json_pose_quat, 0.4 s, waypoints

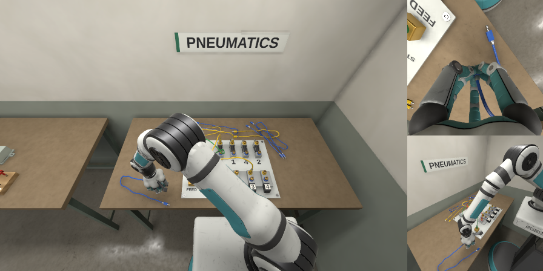R 380 417 73, -2 -12 -99, 14 98 -12, 8, tips 0 -8 142, 9 -2 144, 10 10 144, -10 10 144, -9 -3 145. Base. Camera 19 190 933, 64 0 -77, 0 -100 0
{"arm": {"position": [0.380, 0.417, 0.073], "rotation": [0.004, -0.068, -0.996, 0.061], "gripper": 0.008, "thumb": [0.000, -0.008, 0.142], "index": [0.009, -0.002, 0.144], "middle": [0.010, 0.010, 0.144], "ring": [-0.010, 0.010, 0.144], "little": [-0.009, -0.003, 0.145]}, "base": [0.000, 0.000, 0.000]}

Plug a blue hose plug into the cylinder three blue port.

{"arm": {"gripper": 0.016, "thumb": [0.000, 0.011, 0.128], "index": [-0.022, 0.003, 0.118], "middle": [-0.016, -0.012, 0.118], "ring": [0.015, -0.010, 0.118], "little": [0.024, 0.002, 0.117]}}
